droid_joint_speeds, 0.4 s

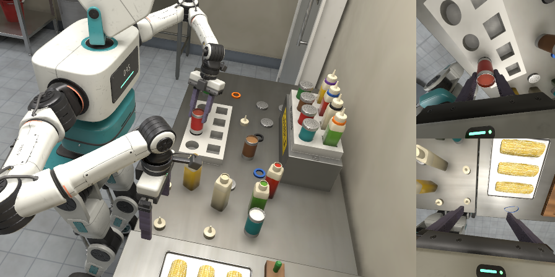R joints 108 76 -90 119 -77 103 -135, 360 -345 1057, 0 0 -100, 0 -100 0, 128. L joints 104 64 -108 125 -76 73 -52, 345 200 956, -9 -25 -97, 95 -33 0, 49. Torso joints 388. Base. Camera 526 -849 1780, -9 75 -66, 97 21 11

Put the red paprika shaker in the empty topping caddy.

[0.00, 0.00, 0.00, 0.00, 0.00, 0.00, 0.00, 0.00, -0.17, -0.02, -0.08, -0.02, -0.18, -0.15, -0.01, 0.70, 0.000, 0.000, 0.000, 0.000]
